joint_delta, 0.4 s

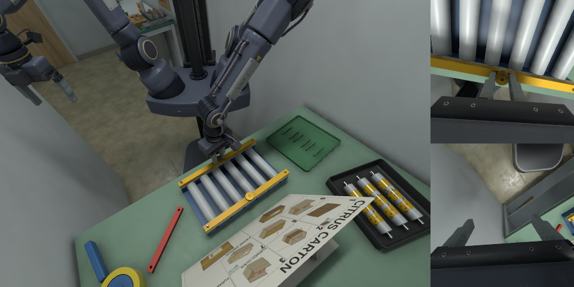R joints 15 -2 -4 101 -20 75 -15, 341 -392 1129, 0 0 -100, 0 100 0, 110. L joints -1 47 19 111 -54 43 -78, 412 88 878, 0 0 -100, 65 -76 0, 24. Torso joints 562. Base. Camera 810 135 1454, -63 -8 -78, -1 100 -9

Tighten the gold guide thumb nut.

R500500500500500500500500 L552515565498451538179476 B500500500
